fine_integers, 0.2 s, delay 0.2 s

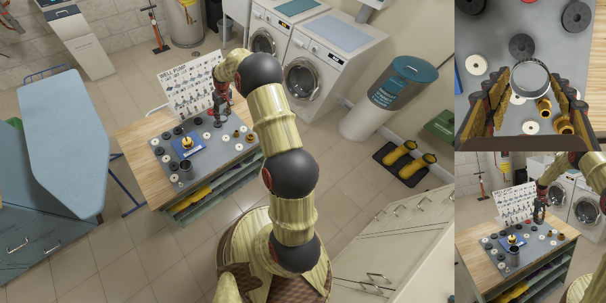R 730 75 928, 1 0 -100, 41 -91 1, 57. Camera 46 180 1732, 48 -9 -87, -19 -98 0
73007,7450,92766,30650,6626,205,5749

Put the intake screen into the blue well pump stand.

69703,15319,98562,30715,6628,93,4883
